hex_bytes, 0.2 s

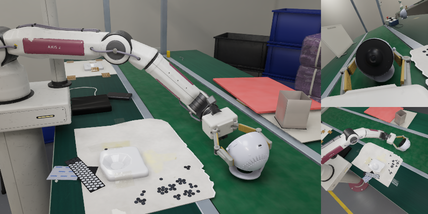R 248 415 662, 39 16 -91, -91 20 -36, 114. Camera 481, 0 39 92, 100 -1 0

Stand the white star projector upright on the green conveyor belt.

7DE807807800800800516
